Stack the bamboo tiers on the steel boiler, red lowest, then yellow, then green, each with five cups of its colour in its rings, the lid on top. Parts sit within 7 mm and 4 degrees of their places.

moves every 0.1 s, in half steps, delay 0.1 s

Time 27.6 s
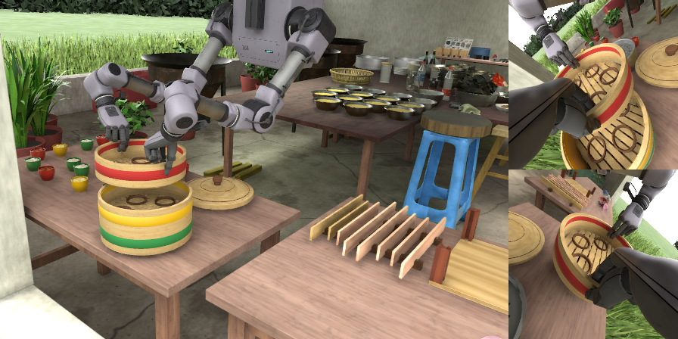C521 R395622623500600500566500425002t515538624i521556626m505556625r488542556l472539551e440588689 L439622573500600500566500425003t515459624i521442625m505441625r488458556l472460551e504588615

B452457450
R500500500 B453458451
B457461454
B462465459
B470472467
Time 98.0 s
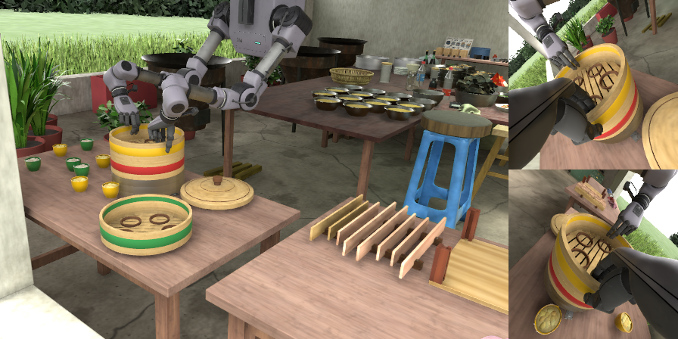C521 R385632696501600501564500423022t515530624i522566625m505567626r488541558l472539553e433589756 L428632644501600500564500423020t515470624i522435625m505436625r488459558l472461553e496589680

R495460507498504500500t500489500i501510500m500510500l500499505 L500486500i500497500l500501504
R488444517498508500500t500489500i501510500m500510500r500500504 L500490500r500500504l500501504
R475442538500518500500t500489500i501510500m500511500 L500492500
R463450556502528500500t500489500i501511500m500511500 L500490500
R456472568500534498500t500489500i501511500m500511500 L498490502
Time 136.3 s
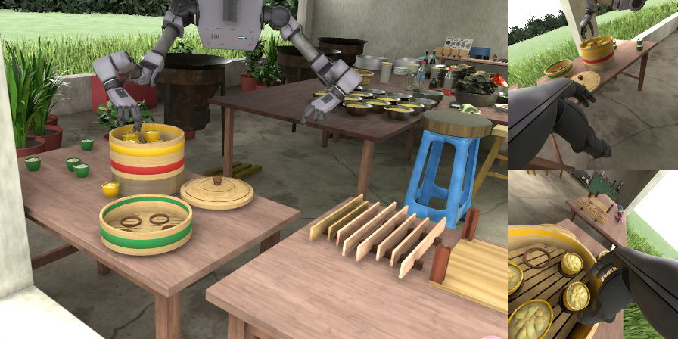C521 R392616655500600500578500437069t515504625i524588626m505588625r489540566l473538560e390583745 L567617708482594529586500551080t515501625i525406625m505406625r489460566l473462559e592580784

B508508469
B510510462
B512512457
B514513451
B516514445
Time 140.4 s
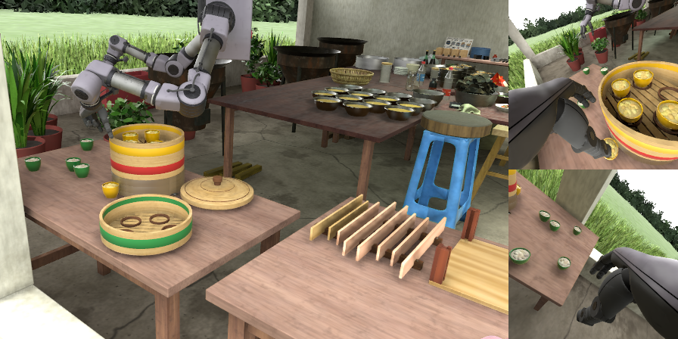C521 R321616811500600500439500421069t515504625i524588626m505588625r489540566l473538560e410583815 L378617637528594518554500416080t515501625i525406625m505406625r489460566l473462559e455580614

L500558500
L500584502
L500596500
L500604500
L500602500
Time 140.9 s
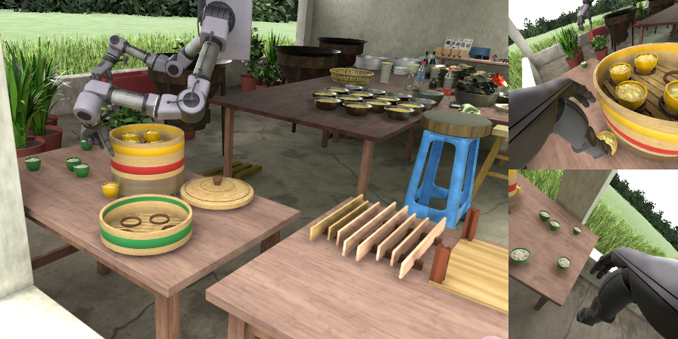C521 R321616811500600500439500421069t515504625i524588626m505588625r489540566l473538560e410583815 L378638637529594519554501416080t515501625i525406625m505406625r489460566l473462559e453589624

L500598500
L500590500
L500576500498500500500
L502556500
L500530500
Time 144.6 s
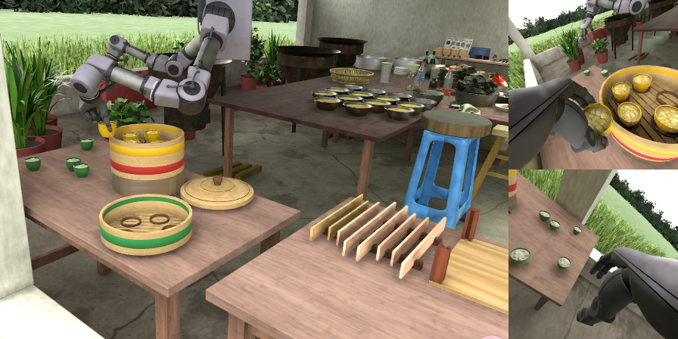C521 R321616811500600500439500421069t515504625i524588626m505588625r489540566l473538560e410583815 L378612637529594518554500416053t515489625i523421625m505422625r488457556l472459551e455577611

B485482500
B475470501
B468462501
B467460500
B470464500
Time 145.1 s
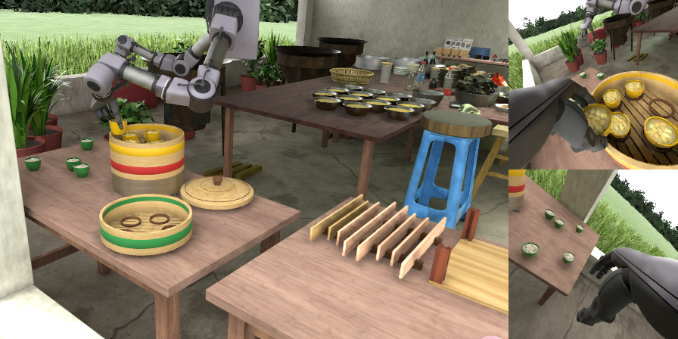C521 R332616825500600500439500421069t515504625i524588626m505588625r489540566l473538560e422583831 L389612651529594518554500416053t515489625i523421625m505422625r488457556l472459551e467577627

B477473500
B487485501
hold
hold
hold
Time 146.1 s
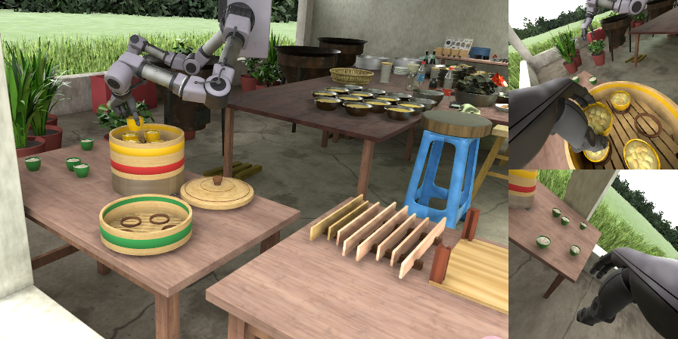C521 R339616834500600500439500420069t515504625i524588626m505588625r489540566l473538560e428583838 L397612660529594518554500416053t515489625i523421625m505422625r488457556l472459551e473577635

L521504512500508500500
L547508526500518500500
L568514538500524500500
L578518543500528500500
L580522545500530500500
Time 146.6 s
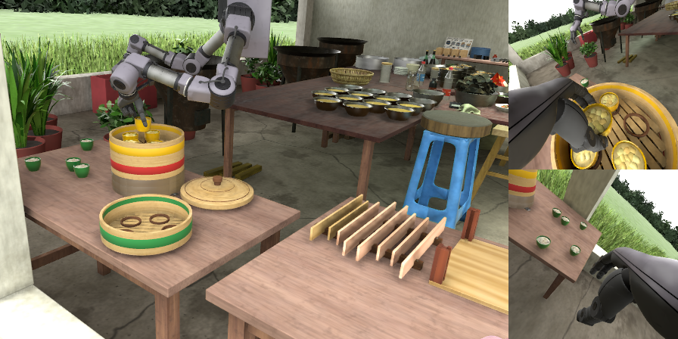C521 R339616834500600500439500420069t515504625i524588626m505588625r489540566l473538560e428583838 L407614666531594514542500409053t515489625i523421625m505422625r488457556l472459551e482576633

L578530545502530498500
L564548536502524498500
L542562522500516498500
L523560514500508500500
L509548507500504500500
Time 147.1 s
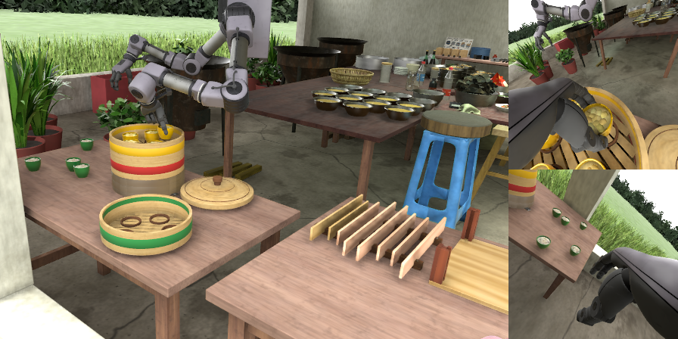C521 R339616834500600500439500420069t515504625i524588626m505588625r489540566l473538560e428583838 L423626675534594507523500403053t515489625i523421625m505422625r488457556l472459551e490583640

L502528502
L500510500
hold
hold
hold
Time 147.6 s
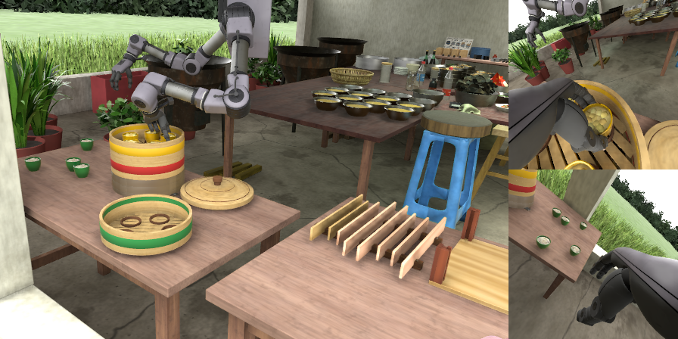C521 R339616834500600500439500420069t515504625i524588626m505588625r489540566l473538560e428583838 L424631675534594507521500402053t515489625i523421625m505422625r488457556l472459551e491586643

hold
L498500498
hold
L498498500
hold
hold
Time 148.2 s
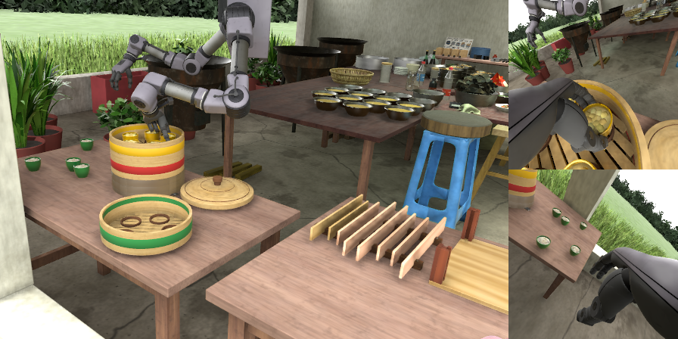C521 R339616834500600500439500420069t515504625i524588626m505588625r489540566l473538560e428583838 L424631675534594507521500402053t515489625i523421625m505422625r488457556l472459551e490586643

hold
R500498500t500503500i500498500m500496500 L500508500t501491499i500505499m500504499
R500496500t500506500i499494500m500493500 L500514502t500501500i500501500m500501500
Rt500509500i499491500m500490500 Li500499500m500499500
Rt500510500i499490500m500490500
Rt500510500i499490500m500489500 Lt500499500i500499500m500499500
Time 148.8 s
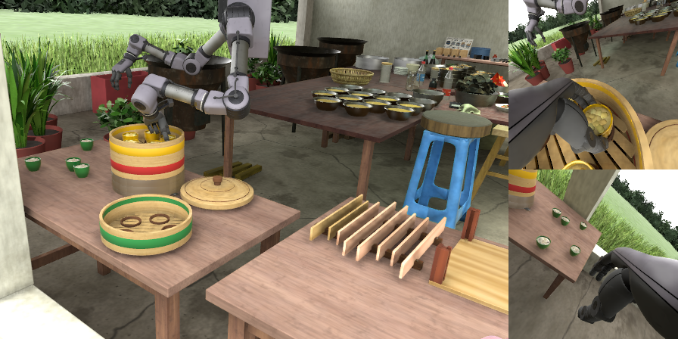C521 R339615834500600500439500420053t515512625i524581626m505579626r489540566l473538560e428583838 L424632676534594507522500402056t514492625i523420625m505421625r488457556l472459551e490588644

Rt500510500i499495500m500495500 Lt500501500i500498500m500499500
Rt500503500i499494500m500496500 L500492500t500504500i501494500m500494500
Rt500503500 L500482500t500506500i501492500m500491500r500502505l500502504
Rt501502499i500497499m500497499 L500460498t501504500r500501505l500501504
Rt501508499i500496499m500496499r500500498l500500498 L500440498t501501500r500501505l500501504
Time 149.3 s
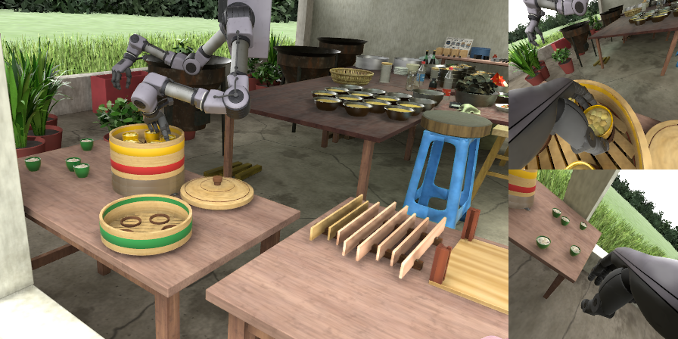C521 R339615834500600500439500420035t515521625i523571626m505571626r489540566l473538560e428583838 L424631676534594507521500402066t514495625i524414625m505415625r488458557l472460552e490587643

Rt500501500i500501500m500501500r500499500l500499500 L500432498t500498500m500499500r500501505l500501504
Ri500501500m500501500r500500501 L500442500r500501505l500501504
Rr500500501l500500501 L500468502t500499500l500501503
Rt500499500 L500488502
hold
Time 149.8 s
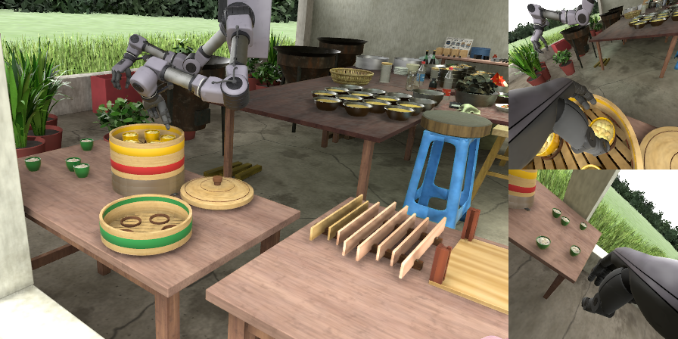C521 R339615834500600500439500420031t515523624i523570625m505570625r489540566l473537559e428583838 L424617675533594507521499402069t515495625i524411625m505411625r489460566l473462559e489575632

hold
B500501501
B501505506
B502513516
B504523527
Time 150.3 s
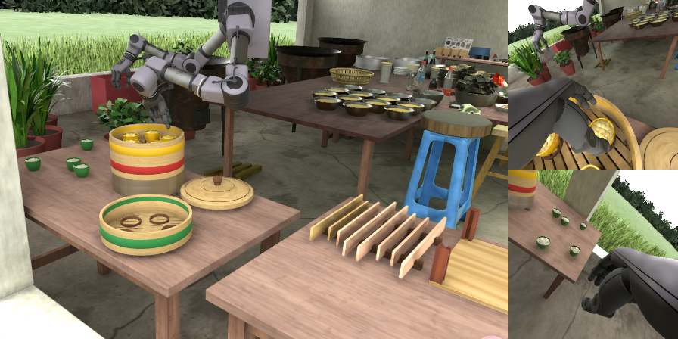C521 R338615832500600500440500420032t515523624i523570625m505570625r489540566l473537560e426583835 L425617674534594508523500403069t515495625i524411625m505411625r489460566l473462559e491576630

B505532539
B506541550
B506548559
B506555567
B506559573
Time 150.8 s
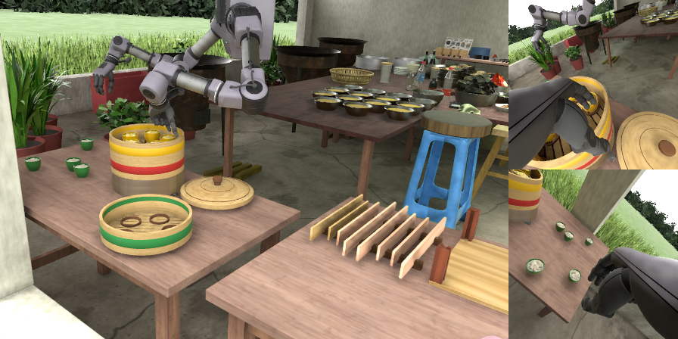C521 R326615783500600500455500411032t515523624i523570625m505570625r489540566l473537560e412583798 L438617643532594513539500408069t515495625i524411625m505411625r489460566l473462559e514575609

B507564578
B507565580
B507566581
B507565579
B507562576
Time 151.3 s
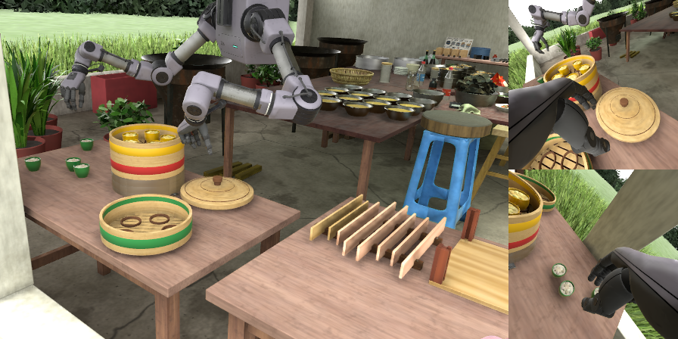C521 R326615699500600500482500402032t515523624i523570625m505570625r489540566l473537560e403583738 L474616597526594522564500423069t515495625i524411625m505411625r489460566l473462559e556575586

B506558572
B506554566
B506547557
B505539548
B504531539
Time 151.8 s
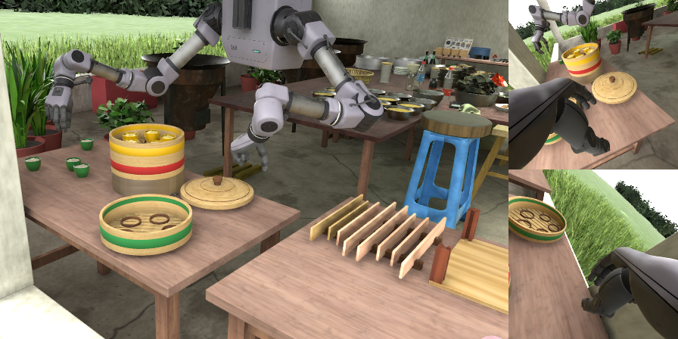C521 R343616636500600500505500400032t515523624i523570625m505570625r489540566l473537560e408583697 L510616569521594527579500439069t515495625i524411625m505411625r489460566l473462559e588575578

B503522527
B503513517
hold
hold
hold
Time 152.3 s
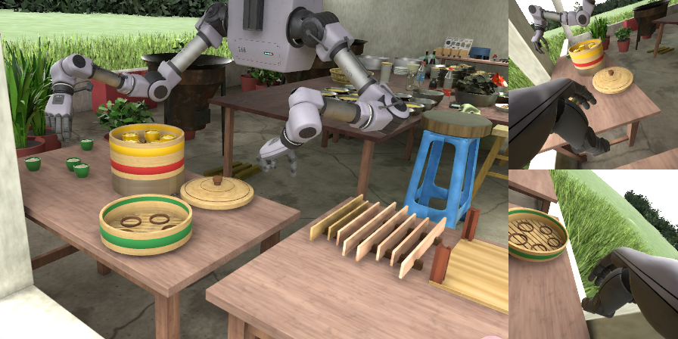C521 R353615612500600500514500401032t515523624i523570625m505570625r489540566l473537560e413583679 L526616561518594529585500447069t515495625i524411625m505411625r489460566l473462559e602575577

hold
hold
hold
hold
R519512492498492504500 L474512496494502505500t500498500i500503500m500503500
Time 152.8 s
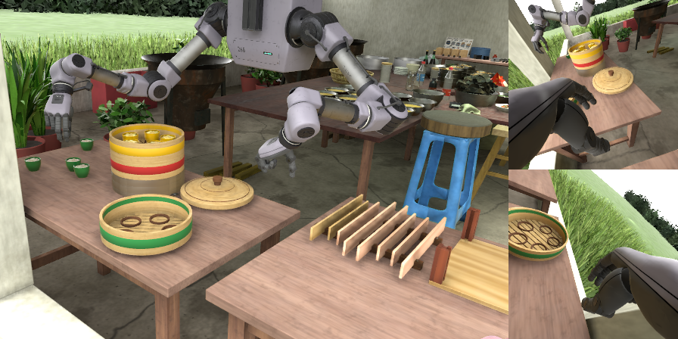C521 R353615613500600500514500401032t515523624i523570625m505570625r489540566l473537560e413583679 L525617561519594529584500446069t515495625i524411625m505411625r489460566l473462559e602575577

R543524482497484506500 L445524489487504509500t500495500i499506500m500506500
R560536476495478511500 L419536487483506514500t500491500i499509500m500509500
R568540474493474513500 L408540484479506516500t500490500i499510500m500510500
R574544471493472513500 L404544483477506516500t500490500i499511500m500511500
R574544471493470513500 L402544483475506516500t500490500i500505500m500505500
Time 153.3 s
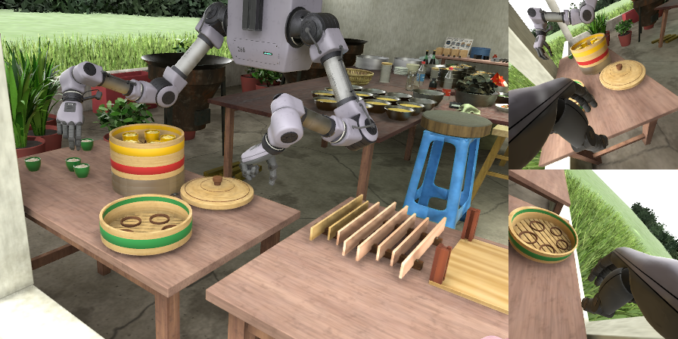C521 R366623607492600495531497405032t515523624i523570625m505570625r489540566l473537560e424592678 L508625558509598516582502443048t515485625i523422625m505422626r489460566l473462559e574598589

R572544471493470513500 L402544485475506516500t500497500i500505500m500505500
R574546471493472513500 L400544483475506516500t500497500i500503500m500503500
R574544471493472513500 L404544483477508516500i500502500
R577546469493470513500 L400546481476508518500t500492498i500504499m500504498r500500499l500500499
R574546469493472513500 L402546481476506518500t500498500i500501500m500501500r500500501l500500501
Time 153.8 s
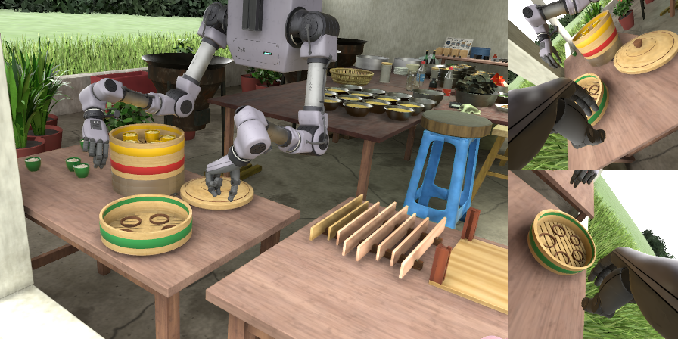C521 R383634600483598486553497415032t515523624i523570625m505570625r489540566l473537560e437598675 L484635553496600498579502439034t515479625i523429625m505429626r489460566l473462559e549604599

R572548471493472513500 L402546483475506516500l500500501
R562550476495476511500 L408544484477506516500
R551554481497480508500 L414544484477506516500
R535552487496486504500 L434544486483504512500r500500499
R521542492498492502500 L457542492489502509500
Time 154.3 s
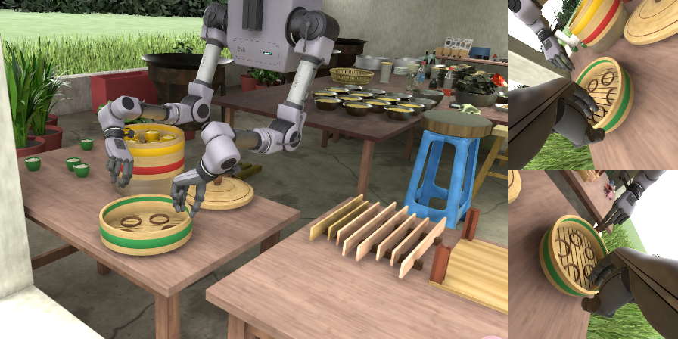C521 R401648592477594476572500431032t515523624i523570625m505570625r489540566l473537560e453601670 L457648548480596478575501433031t515477625i523430625m505430625r489460567l473462560e527602605

R510524495498496502500 L478526496492502505500
L494510499496500502500
hold
hold
hold
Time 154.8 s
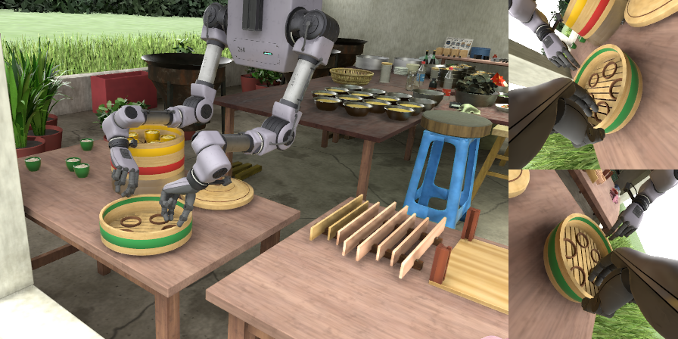C521 R403653591477594474574500433032t515523624i523570625m505570625r489540566l473537560e454601670 L452653547477594475574500433032t515477625i523430625m505430625r489460566l473462560e526601605

hold
hold
R498500502
hold
L500500502
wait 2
R502520500t500503500i500498500m500497500 L500522500t500496500i500504500m500504500
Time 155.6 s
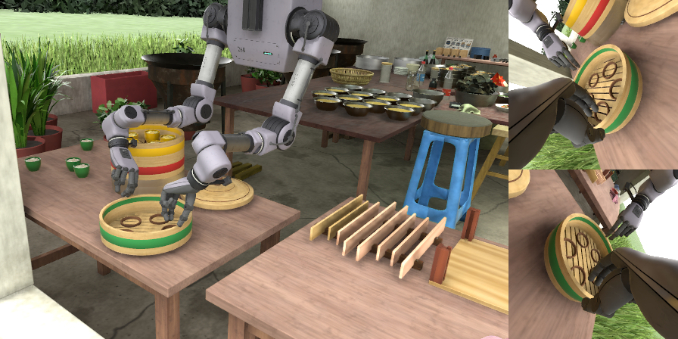C521 R403653591477594474574500433032t515523624i523570625m505570625r489540566l473537560e453602670 L452653547477594475574500433032t515477625i523430625m505430625r489460566l473462560e526601605

R502542498t500505500i500496500m500496500 L500542498t500494500i500505500m500505500
R502550500m500496500 L500548500t500494500i500505500m500505500
R500544500t500504500i500496500m500496500 L500542500t500495500i499505500m500506500
R500532500500500500500t500504500i500496500m500496500 L500532500t500495500i500505500m500505500
R500522500t500504500i500496500m500496500 L500522498t500495500i499505500m500506500
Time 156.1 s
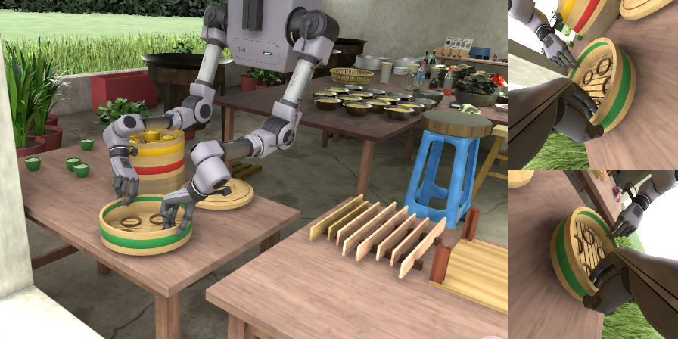C521 R403663591477594475574500433021t515529624i522565625m505564625r489540566l473537560e452601669 L452663547477594475574500433017t515469625i522437626m505437626r489460566l473462560e525601603

Rt500504500i500496500m500496500 Lt500495500i499506500m500506500
R500502500t500504500i500496500m500496500 L500502500t500495500i499506500m500506500
Rt500504500i500496500m500496500 Lt500495500i499506500m500501500
Rt500504500i500496500m500501500 Lt500499500i500505500m500500499
Rt500504500i500501500m500501500 Lt501487495i499507497m500508496r500500499l500500499
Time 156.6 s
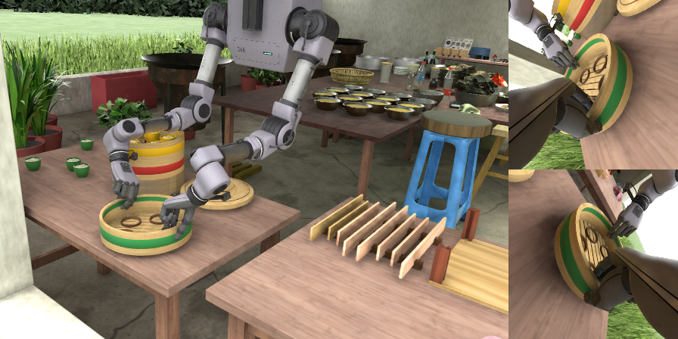C521 R403664591477594474574500433010t515534624i522560625m505559625r489540566l473537560e452601669 L452664547477594475574500433006t515464625i521444626m505443626r489460566l473462560e525601603

Rt500504500 Lt503475489i499513494m500515493r500500497l500500497
Rt500504500 Lt505466483i499517491m500518491
Lr500500497l500500497
Rt501511496i499493498m500494498r500500499l500500499 Lr500500497l500500498
Rt503523490i499487496m500488495r500500497l500500497 Ll500500498
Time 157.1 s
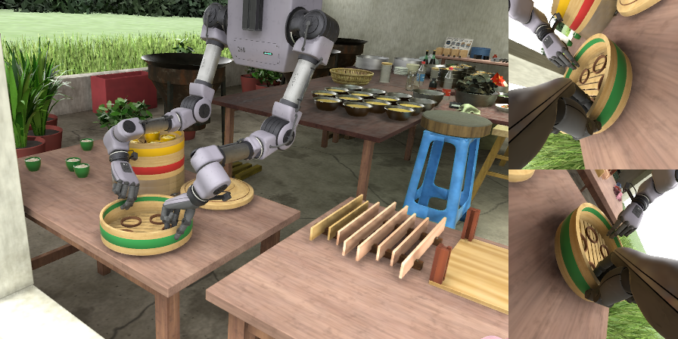C521 R403664591477594475574500433007t515539625i522561625m505560625r489540566l473537560e452601669 L452665547477594475574500433003t514462624i521445625m505444625r489460562l473462556e525601603

Rt504531483i499483493m500484492 Lr500500497l500500498
Rt504530484r500500497l500500497
R500496498t504530484i499483493m500485492r500500497 L500496498r500499497l500499498
R500478498r500500497l500500498 L498478498
R500456498r500500497l500500498 L498454498
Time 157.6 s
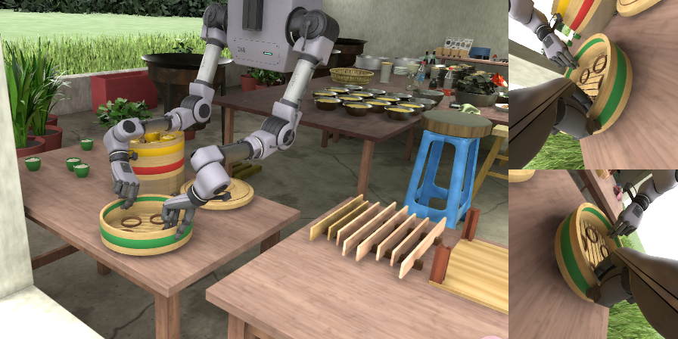C521 R403664591477594475574500433003t515541624i522559625m505558625r489540562l473537556e452601669 L452665547477594475574500433003t514462624i521445625m505444625r488459558l473462554e525601603

R498428498 L498426498r500499499l500499498
R500404498t505530484r500501497l500501498 L498404500
R498390498 L498390500
R498384498 L498384500
R500384498r500501499l500501499 L498384498
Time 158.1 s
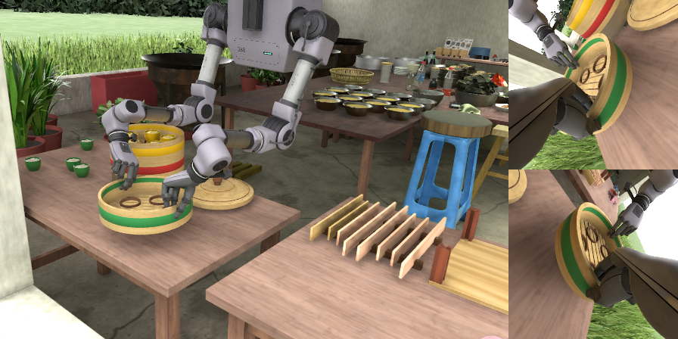C521 R403642591477594474574500433003t515541624i522559625m505558625r488541557l473538553e454601669 L452641547477594474574500433003t514462624i521445625m505444625r488458556l472460551e524601605

R500384498 L498384498
R500390498 L498388498
R498398498r500501499l500501499 L498396500
R498414498 L498414500
R500432498 L498432500
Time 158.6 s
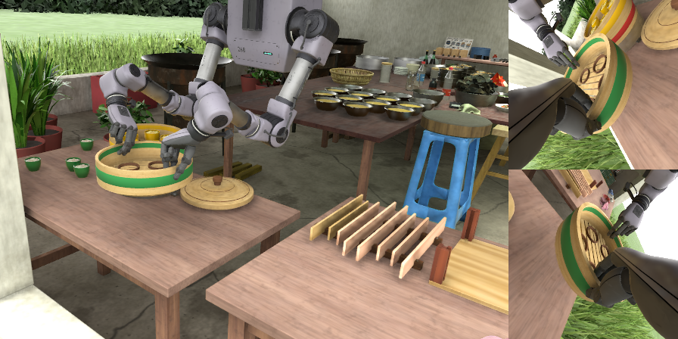C521 R403613591477594474574500433003t515541624i522559625m505558625r488543556l472540551e450598662 L452613547477594474574500433003t514462624i521445625m505444625r488458556l472460551e518597601

R500464500 L500464500
R500488500 L500486500
hold
hold
hold
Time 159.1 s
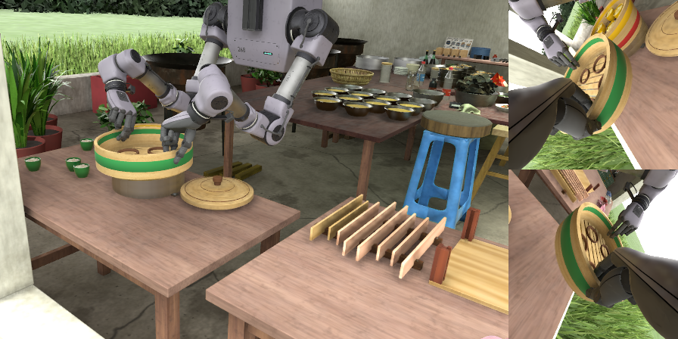C521 R403607591477594475574500433003t515541624i522559625m505558625r488543556l472540551e449596661 L452606547477594475574500433003t514462624i521445625m505444625r488458556l472460551e517596600

hold
B499498500
B496494502
B492487505
B487480508
Lt507467483r500499499l500499500 B483473510
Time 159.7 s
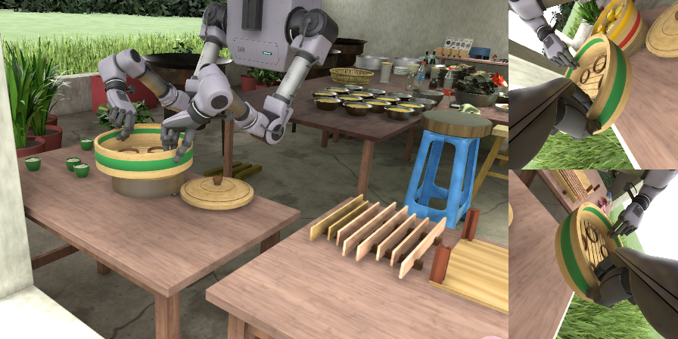C521 R403606593477594474575500433003t515541624i522559625m505558625r488543556l472540551e448596663 L452606549477594474575500433003t514462624i521445625m505444625r488458556l472460551e516596602

L498500502 B479466512
B475460514
B472455516
B469451517
B467447519
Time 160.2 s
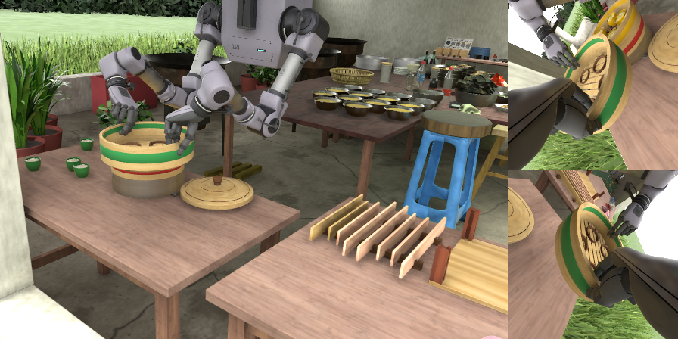C521 R400607611479594473578500438003t515541624i522559625m505558625r488543556l472540551e441596686 L452606569478594473578500437002t515462624i521445625m505444625r488457555l472460551e512596629

B465443520
B464441521
B462438522
B462438522
B462438522
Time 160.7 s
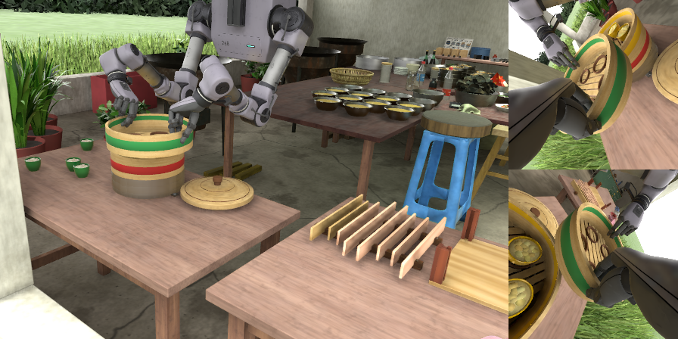C521 R393607637481594472583500444003t515541624i522559625m505558625r488543556l472540551e428596715 L448606599480594472582500443002t515462624i521445625m505444625r488457555l472460551e504596664

B463439522
B463440522
B464442521
B466445520
B469449518
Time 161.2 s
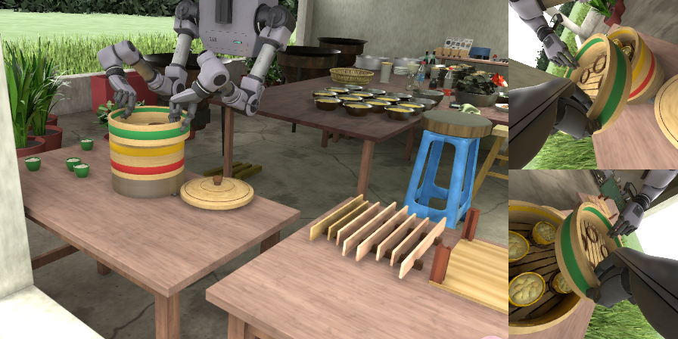C521 R385607663483594470587500450003t515541624i522559625m505558625r488543556l472540551e414596743 L443606630483594470587500450002t515462624i521445625m505444625r488457555l472460551e494596698

B472454516
B474459515
B478466513
B482471510
B486478508
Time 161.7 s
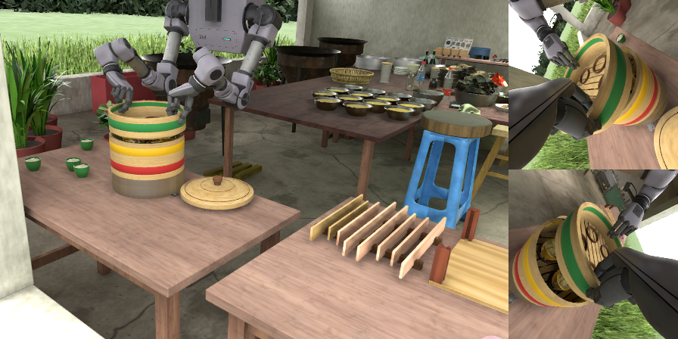C521 R379607679485594470589500455003t515541624i522559625m505558625r488543556l472540551e405596758 L438606649484594470589500455002t515462624i521445625m505444625r488457555l472460551e486596717

B490485506
B495492503
hold
hold
hold
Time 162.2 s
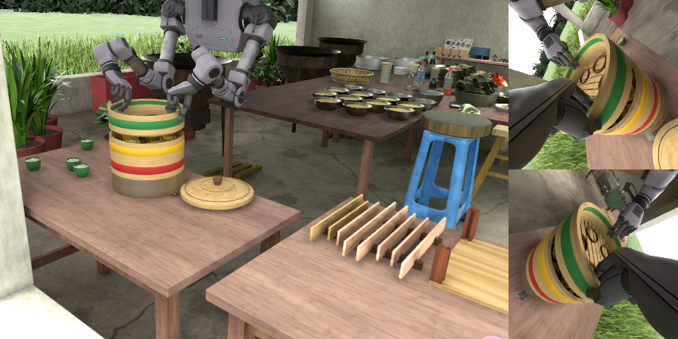C521 R376607685485594469590500457003t515541624i522559625m505558625r488543556l472540551e401596764 L436606656485594469590500456002t515462624i521445625m505444625r488457555l472460551e483596725

hold
hold
hold
hold
R500514502 L500514502
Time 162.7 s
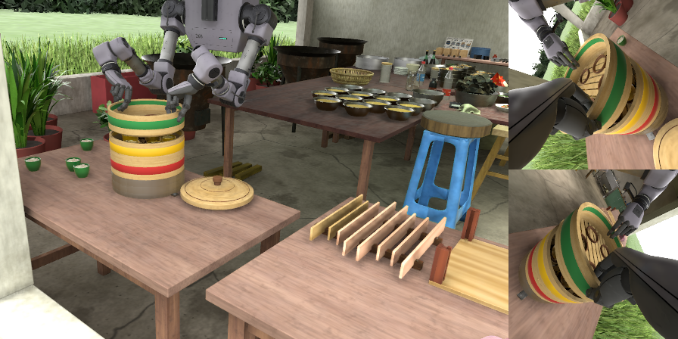C521 R376607684485594469590500457003t515541624i522559625m505558625r488543556l472540551e401596764 L436606656485594469590500456002t515462624i521445625m505444625r488457555l472460551e483596725

R500528504498500502500 L500528504498500502500
R500530504 L503530506
R502522502 L502522502
R500514498 L500514498
R500510498 L498510498500498500500
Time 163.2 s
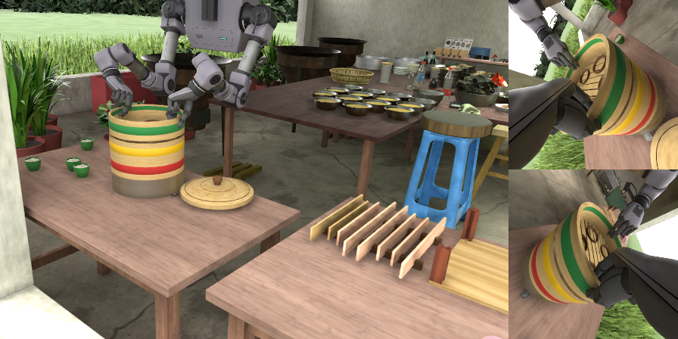C521 R376613685484594468590500457003t515541624i522559625m505558625r488543556l472540551e402598767 L436613656484594469590501456002t515462624i521445625m505444625r488457555l472460551e485598728

R500506500 L500506500
Rt506530484
hold
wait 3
R500498498
hold
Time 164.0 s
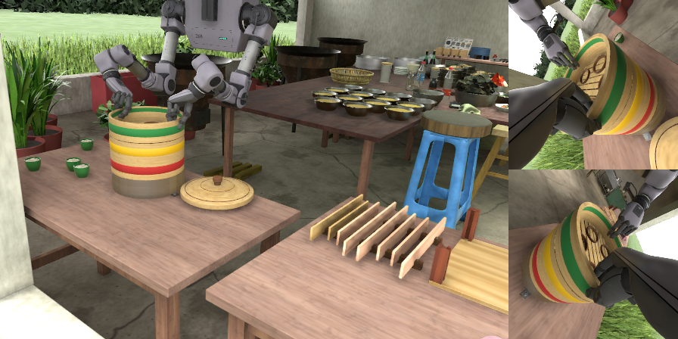C521 R376614685484594468590500457003t515541624i522559625m505558625r488543556l472540551e403598767 L436614656484594468590501457002t515462624i521445625m505444625r488457555l472460551e485598728

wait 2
R500504500t503516494i499491497m500492497 L498504500t503483493i499509496m500509496
R500506500t500501500i500499500m500499500 L498506500t500499500i500501500m500501500
Rt500499500i500501500m500501500 Lt500501500i500499500m500499500
R500502500 L500502500i500499500
Rt500500499i500501499m500501499 Li500499500m500499500
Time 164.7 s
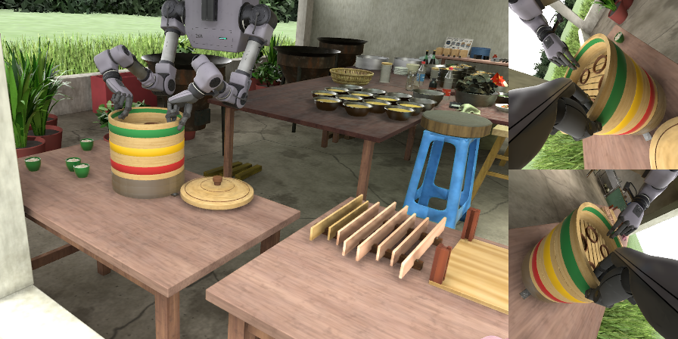C521 R376614685484594468590500457006t515538624i522560625m505560625r488543556l472540551e403598768 L436614656484594468590501457007t515465625i521443625m505443626r488457555l472460551e485598728

Ri500501500m500501500 Lt500500499i500499500m500499500
Rt500496500i500505500m500505500r500500501 Lt500504500i500495500m500495500r500500501
Rt500487500i501509500m500508500r500498505l500499504 L500500500t501508500i501492500m500492500r500502505l500502504
R500492500t500485500i501511500m500511500r500497506 L500492500t501510500i501490500m500490500r500501505l501503506
R498480500t500486500i501511500m500511500r500498507l500499505 L500484500t500508500i501491500m500492500r500501505l501502506
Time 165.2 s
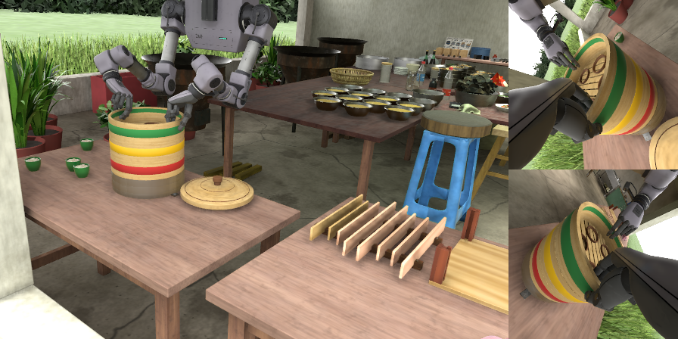C521 R376614685484594469590500457022t515530624i522568625m505567625r488541559l472539553e403598767 L436614656484594469590501457019t515471624i522437625m505436626r488458559l473461553e485598728

R490460503500504498500t500489501i501511501m500511501r500499505l500499504 L500484500r500501505l500501504
R477442508502510496500t500489500i501511500m500511500r500500504l500499504 L500488500r500501505
R453438514503520494500t500489500i501511500m500511500 L498488502r500501503
R434450520507528491500t500489500i501510500m500511500 L498488500l500500501
R422482527507532489500t500489500i501510500m500511500 L500486500r500500501
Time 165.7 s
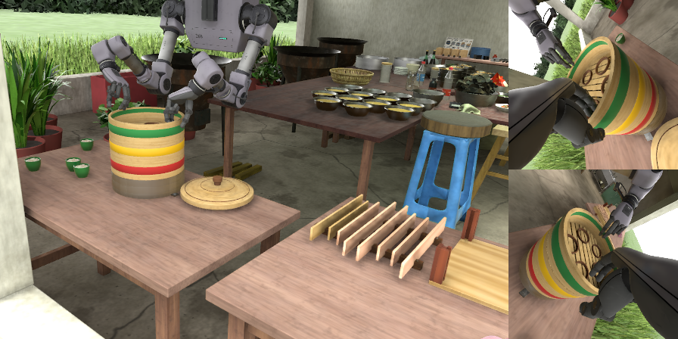C521 R369602687484595472585498447059t515512624i524586625m505585625r489540566l473538559e391596767 L436611656484594468590501457032t515477624i523430625m505430626r489460565l473463559e484598727

R418518528507534489500t500489500i501510500m500510500 L500486500
R420554527507534489500i501506500m500506500 L500484500
R424572525507534491500i500502500m500502500 L500484500
R428580525505532491500i500498500m500499500 L500482500
R428582525505532491500 L502482500
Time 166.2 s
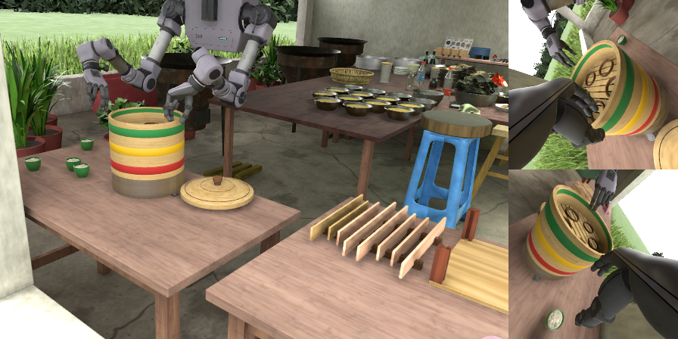C521 R349612694487598483565496424082t515499624i525596625m505596625r489540566l473538559e376597782 L436607656484594468590501457032t515477624i523430625m505430626r489460566l473463559e483597726

R424584525505532491500 L500484500
R426582525505530491500 L500486500
R426584525505532491500 L500486500
R428582525505532491500 L500486500
R428584525507532491500 L500486500
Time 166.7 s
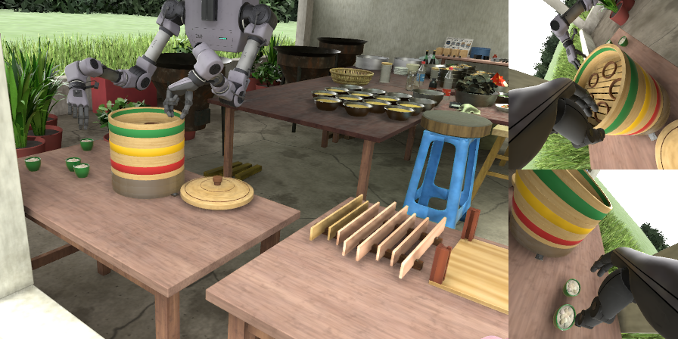C521 R329634701492599492540495408081t515499624i525594625m505595625r489540566l473538559e368595791 L436603656484594468590501457032t515477624i523430625m505430626r489460566l473463559e482596724

R428580525507530493500 L500488498
R430578522505530493500 L500490498
R434574522505528493500 L500490500
R447562517506524495500 L500490502
R459548512504518498500 L500492500
